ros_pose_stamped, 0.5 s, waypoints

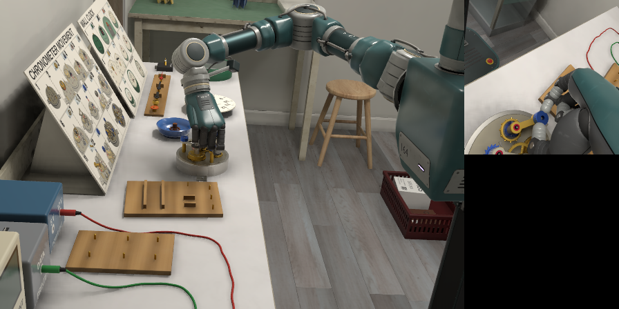R 447 -277 58, -4 -6 -100, -29 96 -5, 6, tips 17 32 107, 18 60 107, 7 45 63, -10 43 56, -22 42 51. Camera 600 920 623, -15 -89 -43, -99 13 8
pose: {position: {x: 0.4472, y: -0.2765, z: 0.0580}, orientation: {x: 0.146, y: -0.989, z: 0.029, w: 0.022}}
gripper: {position: 0.0060}
thumb: {thumb_x: 0.0174, thumb_y: 0.0315, thumb_z: 0.1071}
index: {index_x: 0.0182, index_y: 0.0599, index_z: 0.1074}
middle: {middle_x: 0.0067, middle_y: 0.0451, middle_z: 0.0631}
ring: {ring_x: -0.0099, ring_y: 0.0433, ring_z: 0.0563}
little: {little_x: -0.0221, little_y: 0.0418, little_z: 0.0512}

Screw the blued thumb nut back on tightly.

pose: {position: {x: 0.4466, y: -0.2751, z: 0.0633}, orientation: {x: 0.146, y: -0.989, z: 0.029, w: 0.022}}
gripper: {position: 0.0000}
thumb: {thumb_x: 0.0175, thumb_y: 0.0371, thumb_z: 0.1045}
index: {index_x: 0.0189, index_y: 0.0562, index_z: 0.1058}
middle: {middle_x: 0.0067, middle_y: 0.0451, middle_z: 0.0634}
ring: {ring_x: -0.0099, ring_y: 0.0432, ring_z: 0.0564}
little: {little_x: -0.0218, little_y: 0.0415, little_z: 0.0510}
